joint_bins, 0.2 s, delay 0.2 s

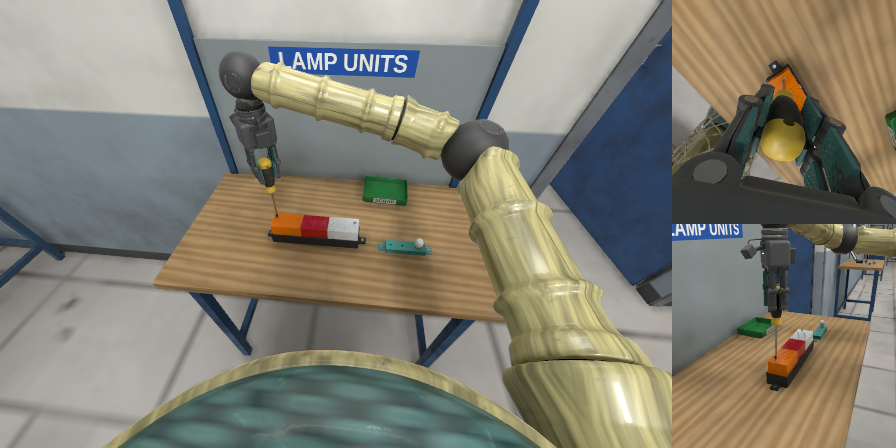R joints 93 3 101 87 -88 -101 -135, 673 253 253, 0 -1 -100, 64 -77 1, 32. Torso joints 667. Camera 128 8 655, 68 7 -73, 10 -99 0

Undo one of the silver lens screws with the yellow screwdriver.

127 128 129 128 128 127 125 53 128
